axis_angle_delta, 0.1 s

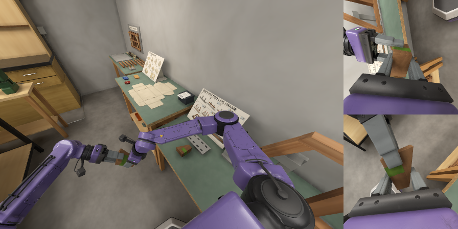R 476 21 193, 29 49 -82, 84 -55 -3, 50. L 496 61 211, -29 -77 -56, 29 49 -82, 42. Base. Head -28 42. Camera 124 -39 759, 66 -35 -67, -47 -88 0

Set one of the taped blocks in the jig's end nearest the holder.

right position: 0.0 0.0 0.0; rotation: -0.07 0.08 -0.99 0.4; gripper: 7.1
left position: 0.0 0.0 0.0; gripper: 3.2
base: 0.0 0.0 0.0
